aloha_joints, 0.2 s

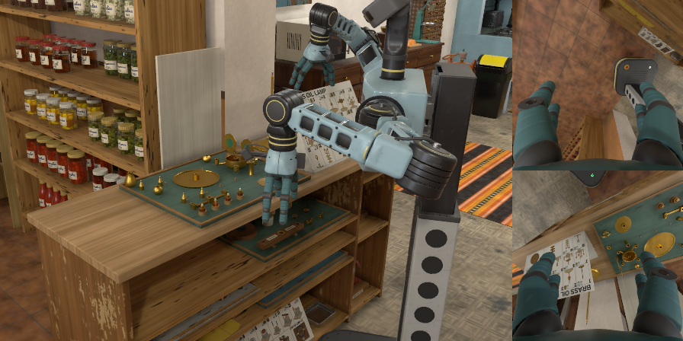R joints 137 69 -91 132 121 -115 27, 302 -262 366, 13 -16 -98, 79 62 0, 112, tips 19 -66 131, 19 66 131, -19 66 131, -19 -66 131. L joints 92 116 -73 133 -78 104 -72, 263 429 241, 0 0 -100, 0 -100 0, 112, tips 19 66 131, 19 -66 131, -19 -66 131, -19 66 131. Torso joints 688. Base. Camera 62 1489 751, 22 -90 -37, -97 -24 1
[1.613, 2.020, -1.282, 2.316, -1.358, 1.822, -1.250, 1.00, 0.019, 0.066, 0.131, 0.019, -0.066, 0.131, -0.019, -0.066, 0.131, -0.019, 0.066, 0.131, 2.386, 1.209, -1.595, 2.300, 2.110, -2.003, 0.474, 1.00, 0.019, -0.066, 0.131, 0.019, 0.066, 0.131, -0.019, 0.066, 0.131, -0.019, -0.066, 0.131, 0.688, 0.000, 0.000, 0.000]

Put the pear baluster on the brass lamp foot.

[1.613, 2.021, -1.282, 2.316, -1.358, 1.823, -1.251, 1.00, 0.019, 0.066, 0.131, 0.019, -0.066, 0.131, -0.019, -0.066, 0.131, -0.019, 0.066, 0.131, 2.387, 1.209, -1.594, 2.301, 2.111, -2.004, 0.476, 1.00, 0.019, -0.066, 0.131, 0.019, 0.066, 0.131, -0.019, 0.066, 0.131, -0.019, -0.066, 0.131, 0.688, 0.025, 0.005, 0.118]
